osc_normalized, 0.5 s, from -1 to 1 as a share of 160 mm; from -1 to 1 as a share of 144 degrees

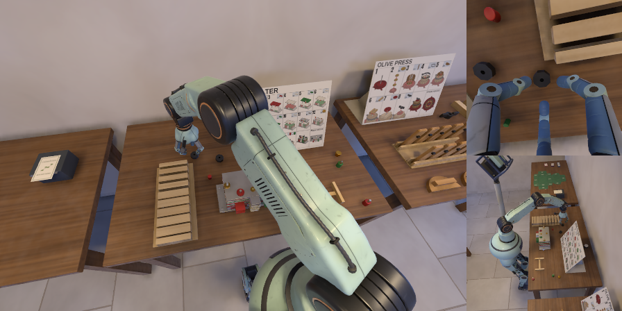R 560 293 66, 0 0 -100, 64 77 0, 47, tips 0 -32 146, 27 15 147, -28 16 147. Base. Head -10 56. Camera 39 198 754, 55 -10 -83, -17 -98 0

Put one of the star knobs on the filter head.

[0.010, -0.020, -0.107, -0.001, -0.003, 0.000, 0.34, 0.000, 0.000, 0.000, 0.000, 0.000, 0.000, 0.000, 0.000, 0.000, 0.000, 0.000, 0.000, 0.000, 0.000]
